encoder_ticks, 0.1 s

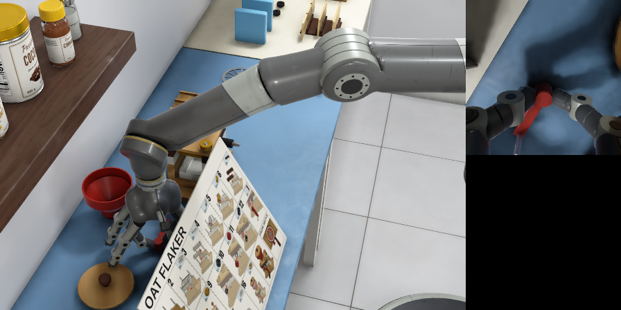R joints -29 77 -9 45 -8 68 -37, 731 315 29, 0 0 -100, 78 63 0, 15, tips 0 -20 175, 30 103 173, 0 18 177, -30 101 174. Torso joints 908. Base. Camera 236 1090 1098, 28 -68 -67, -93 -38 -1
1721,2930,1941,2559,1961,2824,1631,15,0,-20,175,30,103,173,0,18,177,-30,101,174,908,0,0,2048

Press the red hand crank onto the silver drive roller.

1721,2932,1940,2555,1959,2829,1630,0,0,2,165,30,99,175,0,-17,159,-30,99,174,908,0,0,2048
